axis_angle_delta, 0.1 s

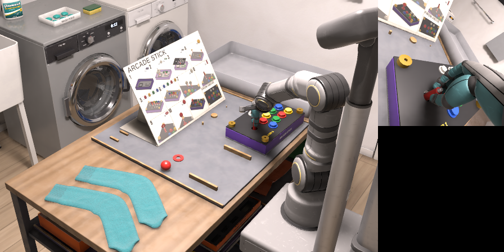R 376 -218 90, 4 -7 -100, 61 -79 8, 9, tips 12 27 105, 19 50 106, 3 47 106. Base. Camera -305 1063 1023, 50 -66 -55, -79 -61 1

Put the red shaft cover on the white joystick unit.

position: 0.0 0.0 0.0; gripper: 1.3; thumb: 0.0 -0.3 0.0; index: 0.0 0.2 0.0; middle: 0.0 0.3 0.0
base: 0.0 0.0 0.0
